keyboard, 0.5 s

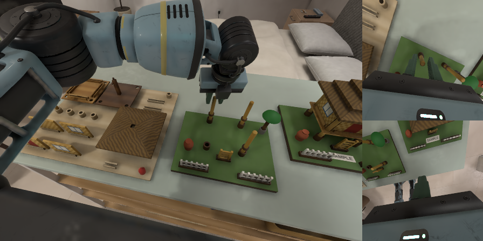R 404 187 149, 1 100 0, 98 -1 -21, 0. L 104 343 361, 0 96 28, 100 0 0, 28. Base. Head 12 51. Camera 466, 0 78 63, 100 0 0

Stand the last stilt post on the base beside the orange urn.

L> a22 r53 w3 z5
